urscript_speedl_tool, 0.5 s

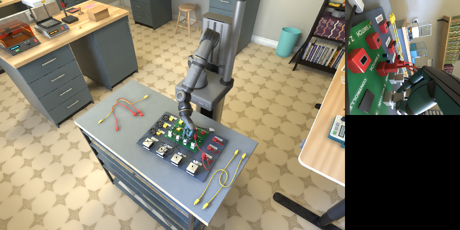R 27 856 625, -35 80 -49, 59 -22 -78, 3, tips 4 28 103, 13 50 106, 6 38 52. Base. Camera 1758, -4 73 68, 100 5 0

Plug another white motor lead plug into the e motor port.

speedl(in_tool([0.004, -0.001, 0.006, 0.00, -0.01, 0.02]), a=5)
rq_move(255)
set_thumb([0.000, 0.000, 0.000])
set_index([0.000, 0.000, 0.000])
set_middle([0.000, 0.000, 0.000])
set_base([0.000, 0.000, 0.000])
